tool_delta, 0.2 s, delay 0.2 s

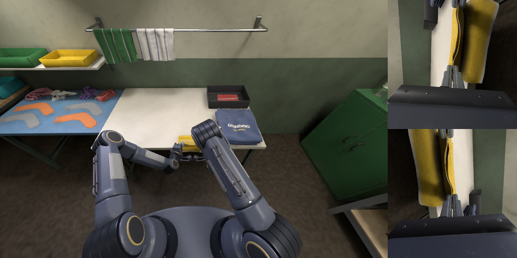R 59 759 526, -24 37 90, 0 -93 38, 3. L -78 758 526, 21 37 91, 0 93 -37, 3. Base. Head 0 49. Camera 1604, 0 75 66, 100 0 0

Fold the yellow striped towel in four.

R497539517519500505501 L496462516480500496501 B500500500 E501500
